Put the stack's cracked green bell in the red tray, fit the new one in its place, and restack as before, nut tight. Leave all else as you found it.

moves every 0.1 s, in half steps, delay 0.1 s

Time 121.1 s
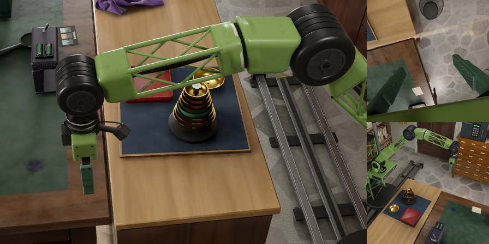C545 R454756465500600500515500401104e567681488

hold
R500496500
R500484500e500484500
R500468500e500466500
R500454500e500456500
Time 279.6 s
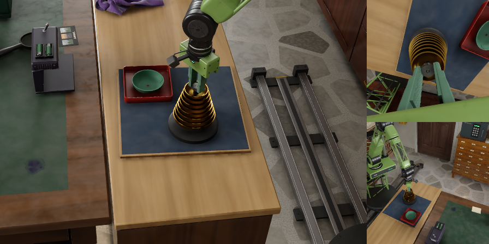C545 R517791569500600500433500575023e590640549

hold
hold
hold
R500480500
R500458500500500500540
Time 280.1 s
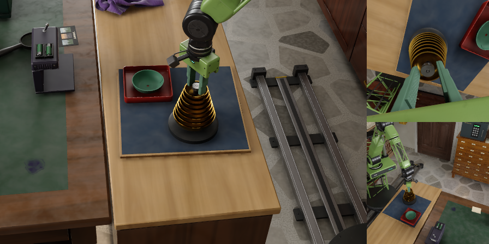C545 R517791569500600500433500575036e590640549

R500428500500500500540
R498406500500500500540
R500392500500500500540
R500394500498500500540
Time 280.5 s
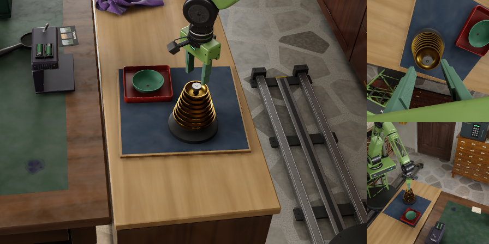C545 R517777569500600500433500575059e598634547

R500418500498500500531
R500446500
R500474502
hold
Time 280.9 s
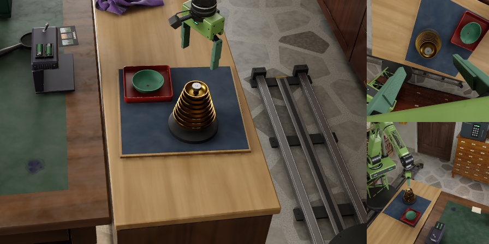C545 R517758569500600500433500575104e609629544

hold
hold
hold
hold
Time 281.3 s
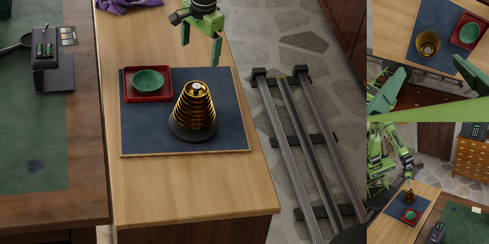C545 R517757569500600500433500575104e609629544

hold
hold
hold
hold
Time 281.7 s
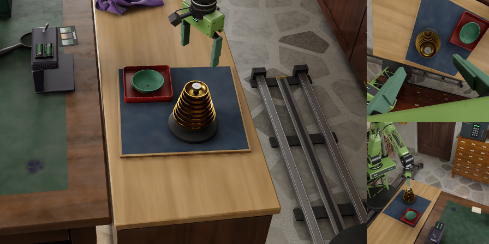C545 R517757569500600500433500575104e609629544

hold
hold
hold
hold
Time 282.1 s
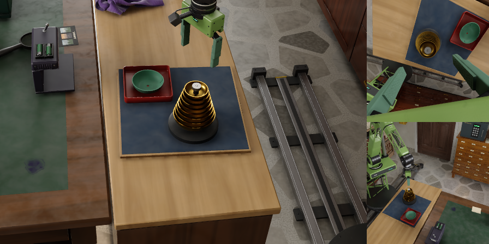C545 R517757569500600500433500575104e609629544

done
